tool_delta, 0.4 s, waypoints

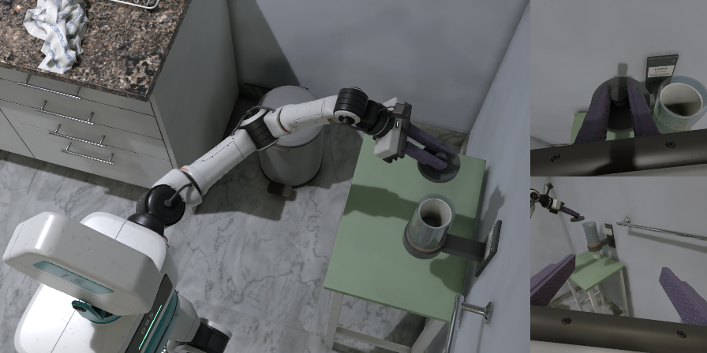R -189 1340 79, 83 21 52, 46 28 -84, 128. L 331 1396 723, 79 59 -17, -21 0 -98, 26. Base. Camera 1782, -4 90 44, 100 4 0

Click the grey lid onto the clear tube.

L491554484498500502492 B500500500
